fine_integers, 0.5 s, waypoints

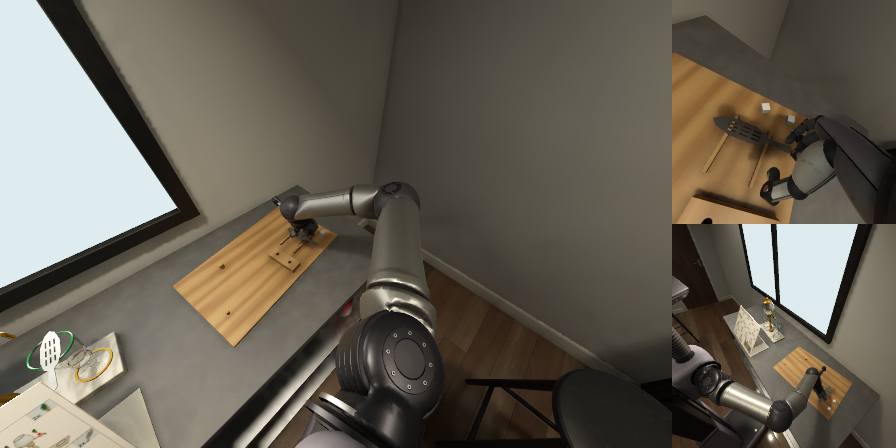R 452 -480 79, 35 18 -92, -36 -88 -31, 24, tips 13 14 91, 13 65 91, 5 36 62, -8 34 55. Base. Head -61 46. Camera 89 -74 682, 33 -61 -72, -88 -48 0
45243,-48005,7923,-27868,6076,-4453,2444,1292,1356,9071,1330,6492,9120,499,3628,6176,-832,3386,5463,0,0,0,-10693,7994

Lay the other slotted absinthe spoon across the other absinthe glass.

47639,-51852,6570,-31318,1639,-2461,2538,1294,1332,9055,1341,6614,9109,496,3619,6191,-831,3370,5547,-5,1,-1,-10691,7994
